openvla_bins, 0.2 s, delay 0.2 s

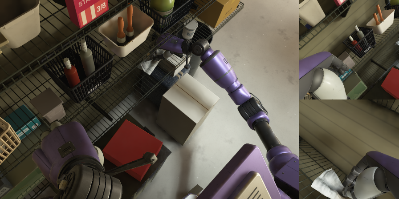R 26 -279 1645, -46 31 83, -77 -60 -21, 0, tips 26 71 218, 37 93 220, 7 88 219, -22 88 213, -48 92 191. L -193 177 747, -7 46 88, 60 73 -33, 168, tips 26 19 216, 37 -182 218, 7 -183 219, -22 -184 213, -49 -181 180. Camera 1994, 7 -46 -88

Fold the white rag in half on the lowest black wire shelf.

132 130 125 131 113 136 0 128 128 128 128 128 128 128 128 128 128 128 128 128 128 128 128 128 128 128 128 128 255 128 128 128 128 128 128 128 128 128 128 128 128 128 128 128
